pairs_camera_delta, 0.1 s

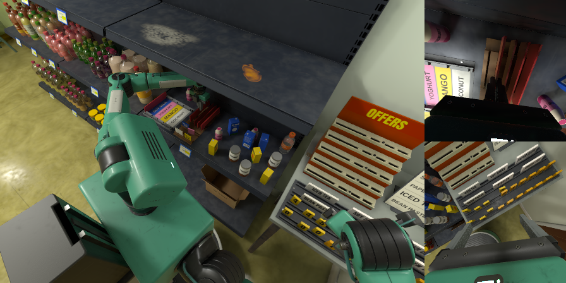R 331 238 506, 34 36 87, 54 68 -49, 110. L -71 -199 1196, -2 59 80, 81 48 -34, 3. Base. Camera 916, 2 -59 -81

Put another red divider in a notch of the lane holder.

R: position x=+0 y=+0 z=+0 | L: position x=-13 y=-8 z=-4 grip=-3 | base forward=+0 left=+0 turn_left=+0.0
